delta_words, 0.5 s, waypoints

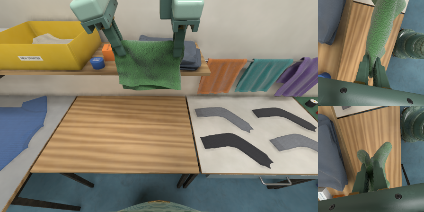R 46 143 325, 0 98 18, 4 18 -98, 11. L -98 141 328, 23 96 17, 3 17 -98, 10. Base. Head 0 48. Camera 739, 0 74 67, 100 0 0

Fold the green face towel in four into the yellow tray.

R up 48 away 1 tipnear 1 close 4 L right 1 up 48 away 1 tipaway 0 close 4 B500500500
